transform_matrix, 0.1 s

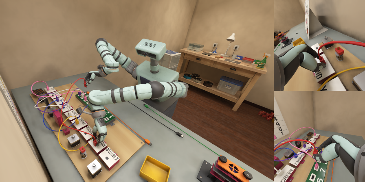R 577 -211 167, 71 1 -71, 1 -100 0, 5, tips 13 27 104, 14 50 105, 6 38 53. L 724 125 46, 38 3 -93, 3 -100 -2, 4, tips 13 -27 104, 14 -49 105, 6 -38 53. Base. Camera 912 465 565, -68 -53 -51, -66 74 12
right matrix: 0.708 0.006 0.706 0.577 0.003 -1.000 0.006 -0.211 0.706 -0.003 -0.708 0.167; gripper: 0.005; thumb: 0.013 0.027 0.104; index: 0.014 0.050 0.105; middle: 0.006 0.038 0.053
left matrix: 0.926 0.031 0.375 0.724 0.022 -0.999 0.027 0.125 0.376 -0.017 -0.927 0.046; gripper: 0.004; thumb: 0.013 -0.027 0.104; index: 0.014 -0.049 0.105; middle: 0.006 -0.038 0.053
base: 0.000 0.000 0.000

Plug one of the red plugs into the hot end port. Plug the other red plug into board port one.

right matrix: 0.708 0.006 0.706 0.577 0.003 -1.000 0.006 -0.211 0.706 -0.002 -0.708 0.166; gripper: 0.000; thumb: 0.015 0.041 0.100; index: 0.016 0.035 0.099; middle: 0.005 0.037 0.053
left matrix: 0.927 0.030 0.375 0.724 0.021 -0.999 0.028 0.125 0.376 -0.018 -0.927 0.049; gripper: 0.000; thumb: 0.014 -0.043 0.098; index: 0.016 -0.033 0.098; middle: 0.006 -0.038 0.052
